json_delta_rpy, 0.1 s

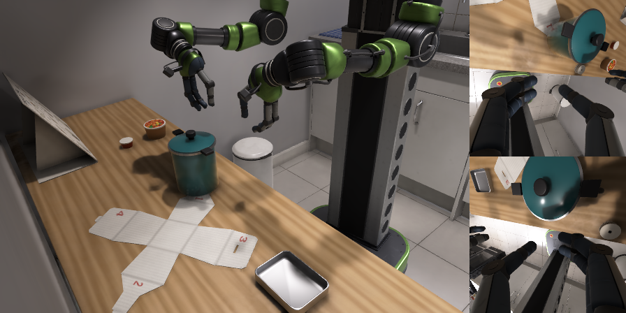R 503 -229 1049, 2 42 -91, -3 -91 -42, 34, tips 0 -26 145, 12 25 147, -12 25 147. L 511 -43 1050, -2 -42 -91, -3 -90 42, 33, tips 0 26 145, 12 -25 146, -12 -25 146. Base. Camera 1128 521 1440, -60 -62 -51, -69 72 -7

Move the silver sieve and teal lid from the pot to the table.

{"right": {"position": {"x": -0.3, "y": 0.4, "z": 0.2}}, "left": {"position": {"x": -0.3, "y": 0.4, "z": 0.2}, "grip": 0.27}, "base": {"forward": 22.0, "left": 3.6, "turn_left": -1.9}}
